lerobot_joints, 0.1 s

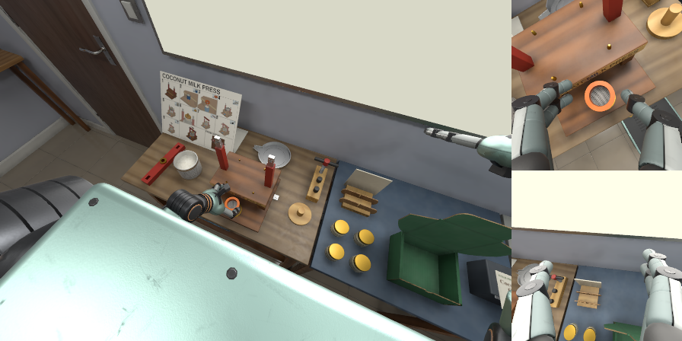R joints 21 34 124 36 -83 102, 599 -300 441, 80 14 -58, 17 -98 0, 126, tips 0 -75 146, 12 74 147, -12 74 147. L joints -39 15 130 17 -56 64, 339 232 118, 54 -17 -82, -51 -85 -15, 71, tips 0 44 145, 12 -43 147, -12 -44 146. Torso joints 831. Base. Camera 114 27 798, 48 21 -85, 41 -91 0
{"right_j1.pos": 20.7, "right_j2.pos": 34.0, "right_j3.pos": 123.6, "right_j4.pos": 35.7, "right_j5.pos": -83.0, "right_j6.pos": 101.5, "right_grip.pos": 100, "right_thumb_x.pos": 0.0, "right_thumb_y.pos": -74.9, "right_thumb_z.pos": 145.6, "right_index_x.pos": 11.5, "right_index_y.pos": 73.7, "right_index_z.pos": 146.7, "right_middle_x.pos": -11.5, "right_middle_y.pos": 73.7, "right_middle_z.pos": 146.7, "left_j1.pos": -38.7, "left_j2.pos": 14.6, "left_j3.pos": 129.8, "left_j4.pos": 17.2, "left_j5.pos": -55.9, "left_j6.pos": 63.9, "left_grip.pos": 56, "left_thumb_x.pos": 0.0, "left_thumb_y.pos": 44.4, "left_thumb_z.pos": 145.5, "left_index_x.pos": 11.5, "left_index_y.pos": -43.0, "left_index_z.pos": 146.5, "left_middle_x.pos": -11.5, "left_middle_y.pos": -43.6, "left_middle_z.pos": 146.3, "t1.pos": 831.2, "forward.pos": 0.0, "left.pos": 0.0, "turn_left.pos": 0.0}

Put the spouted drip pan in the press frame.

{"right_j1.pos": 20.7, "right_j2.pos": 34.0, "right_j3.pos": 123.7, "right_j4.pos": 35.7, "right_j5.pos": -83.0, "right_j6.pos": 101.6, "right_grip.pos": 100, "right_thumb_x.pos": 0.0, "right_thumb_y.pos": -74.9, "right_thumb_z.pos": 145.6, "right_index_x.pos": 11.5, "right_index_y.pos": 73.6, "right_index_z.pos": 146.8, "right_middle_x.pos": -11.5, "right_middle_y.pos": 73.6, "right_middle_z.pos": 146.8, "left_j1.pos": -35.4, "left_j2.pos": 22.7, "left_j3.pos": 132.7, "left_j4.pos": 24.2, "left_j5.pos": -63.9, "left_j6.pos": 61.2, "left_grip.pos": 57, "left_thumb_x.pos": 0.0, "left_thumb_y.pos": 44.7, "left_thumb_z.pos": 145.5, "left_index_x.pos": 11.5, "left_index_y.pos": -43.4, "left_index_z.pos": 146.5, "left_middle_x.pos": -11.5, "left_middle_y.pos": -43.7, "left_middle_z.pos": 146.2, "t1.pos": 831.2, "forward.pos": -0.1, "left.pos": -0.1, "turn_left.pos": 0.0}
